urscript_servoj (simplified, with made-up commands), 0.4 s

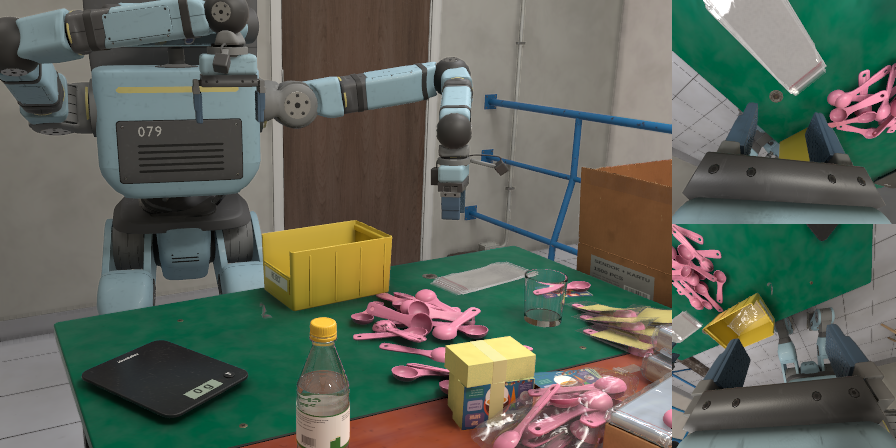R joints 111 4 -89 74 -70 98 -108, 585 77 396, 0 0 -100, 0 -100 0, 94. L joints 3 99 -13 115 92 -76 82, 439 568 160, 4 3 -100, 85 -52 2, 60. Torso joints 188. Camera 1870 -35 552, -94 22 -27, 23 97 1
right: servoj([1.9445, 0.0640, -1.5586, 1.2841, -1.2208, 1.7077, -1.8936])
right: rq_move(0)
left: servoj([0.0603, 1.7329, -0.2293, 2.0102, 1.6054, -1.3254, 1.4391])
left: rq_move(92)
set_torso([0.188])

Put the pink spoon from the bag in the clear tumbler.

right: servoj([1.9444, 0.0632, -1.5588, 1.2830, -1.2209, 1.7081, -1.8938])
left: servoj([0.1123, 1.7655, -0.3917, 1.8077, 1.6851, -1.2451, 1.4739])
